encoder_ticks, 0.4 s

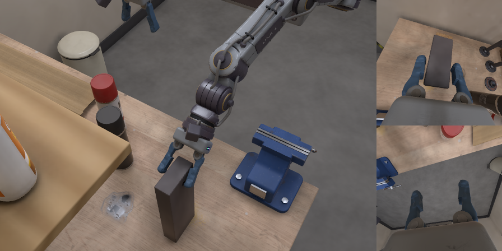R joints 155 10 37 92 55 -62 -20, 395 -156 356, 0 0 -100, 0 -100 0, 72. L joints 121 -11 12 67 15 2 5, 644 111 233, 81 -1 -58, -1 -100 0, 50. Torso joints 579. Camera 953 359 892, -51 -35 -78, -54 84 -3
3810,2164,2468,3091,2671,1342,1823,72,3423,1925,2182,2815,2214,2066,2108,50,579

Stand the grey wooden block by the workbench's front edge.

3810,2164,2468,3090,2671,1341,1823,72,3399,1922,2175,2785,2213,2066,2104,10,579
